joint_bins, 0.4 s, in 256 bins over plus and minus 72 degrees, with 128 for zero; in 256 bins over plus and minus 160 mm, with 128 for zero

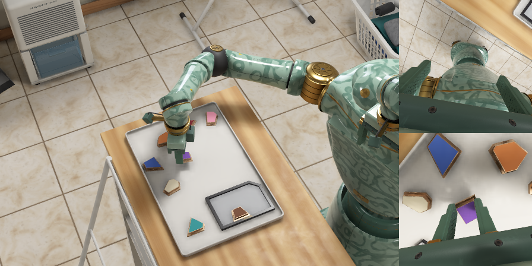R joints 118 58 -81 90 -137 138 27, 566 -363 47, 0 0 -100, -72 -70 0, 30. L joints 165 28 -81 95 -95 151 -158, 329 114 300, 0 0 -100, 0 -100 0, 110. Torso joints 151. Camera 1222 577 1530, -39 -50 -77, -76 65 -4

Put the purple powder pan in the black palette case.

131 117 127 144 139 125 102 56 128 128 128 128 128 128 128 255 128
